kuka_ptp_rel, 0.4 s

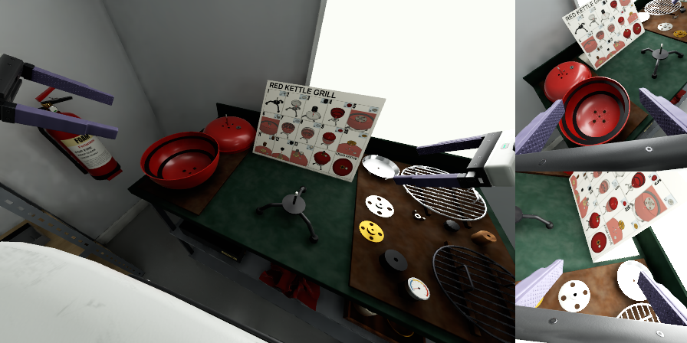R joints 56 53 -37 89 -91 72 -42, 604 -256 181, 45 54 -71, 86 -48 18, 128. L joints -17 65 69 110 -72 98 -32, 369 451 321, 64 -45 -62, -65 -76 -11, 128. Torso joints 370. Base. Camera 146 27 501, 66 23 -72, 33 -94 0

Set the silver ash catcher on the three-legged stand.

R: PTP_REL {A1 10.51, A2 -4.43, A3 -18.40, A4 -6.18, A5 -6.35, A6 -3.24, A7 -8.20}
L: PTP_REL {A1 0.01, A2 0.08, A3 0.01, A4 -0.04, A5 0.03, A6 0.01, A7 0.04}
